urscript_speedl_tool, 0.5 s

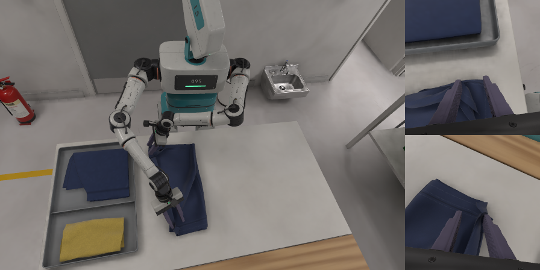R 8 1152 295, 32 87 -38, -84 7 -54, 44. L -155 1151 671, -37 93 -7, -23 -1 97, 44. Base. Camera 1194, 9 83 56, 99 -11 0

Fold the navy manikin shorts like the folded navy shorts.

speedl(in_tool([0.037, 0.024, -0.131, -0.02, -0.03, 0.11]), a=5) # right
rq_move(167) # right
speedl(in_tool([0.024, -0.009, -0.129, -0.01, -0.03, -0.01]), a=5) # left
rq_move(168) # left
set_base([0.000, 0.000, 0.000])
